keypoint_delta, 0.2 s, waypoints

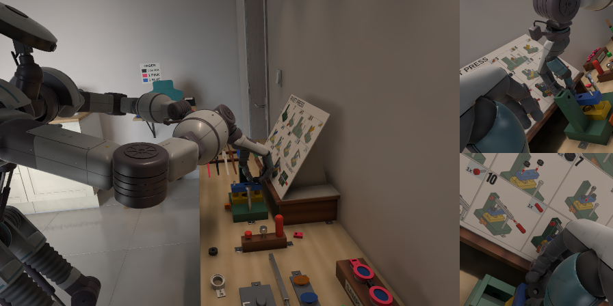R 65 461 1101, 0 100 1, 100 0 1, 18, tips 21 38 152, 34 78 155, 9 77 153. L -87 403 1308, 39 87 -30, -69 49 53, 54, tips 22 -21 153, 34 -95 155, 9 -95 154. Base. Camera 580, -2 31 95, 100 6 0

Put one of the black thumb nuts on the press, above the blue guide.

R500501501515500500485500495t503511497i499493498m500498500 L501500500504497498497501502t500500500i500500500 B500500500
